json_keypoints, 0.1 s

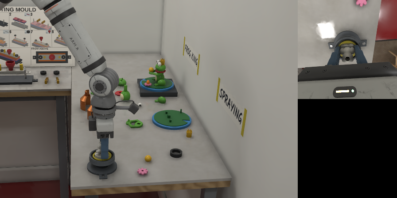R 494 -316 57, 0 0 -100, -21 -98 0, 37. Camera 186 -1394 732, 35 84 -41, 93 -36 4
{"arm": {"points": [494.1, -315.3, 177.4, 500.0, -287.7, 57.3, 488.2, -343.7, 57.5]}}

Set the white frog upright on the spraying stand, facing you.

{"arm": {"points": [493.4, -315.4, 176.2, 501.1, -278.5, 56.0, 485.3, -353.1, 56.3]}}
